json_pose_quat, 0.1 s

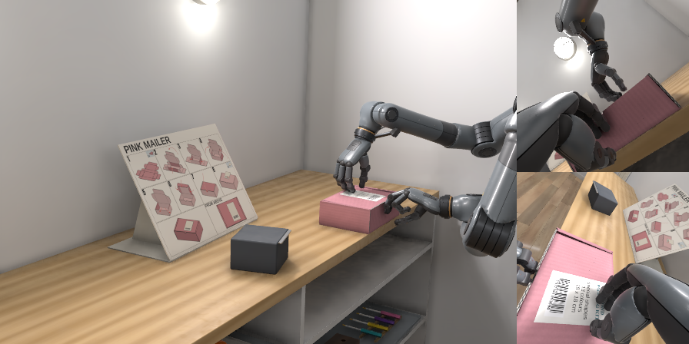R 594 -42 939, -7 -16 -98, 43 89 -17, 24, tips 16 26 124, 25 67 124, 6 67 125, -14 67 121. L 455 3 884, 73 10 -67, -67 -7 -74, 25, tips 16 -26 124, 25 -67 124, 6 -67 124, -13 -41 66. Base. Camera -142 1747 1406, 50 -84 -22, -85 -52 2
{"right": {"position": [0.594, -0.042, 0.939], "rotation": [0.014, -0.223, -0.971, 0.086], "gripper": 0.024, "thumb": [0.016, 0.026, 0.124], "index": [0.025, 0.067, 0.124], "middle": [0.006, 0.067, 0.125], "ring": [-0.014, 0.067, 0.121]}, "left": {"position": [0.455, 0.003, 0.884], "rotation": [0.306, -0.684, 0.608, -0.263], "gripper": 0.025, "thumb": [0.016, -0.026, 0.124], "index": [0.025, -0.067, 0.124], "middle": [0.006, -0.067, 0.124], "ring": [-0.013, -0.041, 0.066]}, "base": [0.000, 0.000, 0.000]}

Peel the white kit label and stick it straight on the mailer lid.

{"right": {"position": [0.595, -0.044, 0.932], "rotation": [0.016, -0.224, -0.970, 0.092], "gripper": 0.030, "thumb": [0.017, 0.026, 0.124], "index": [0.026, 0.078, 0.127]}, "left": {"position": [0.458, 0.004, 0.883], "rotation": [0.305, -0.684, 0.609, -0.261], "thumb": [0.017, -0.025, 0.123]}}
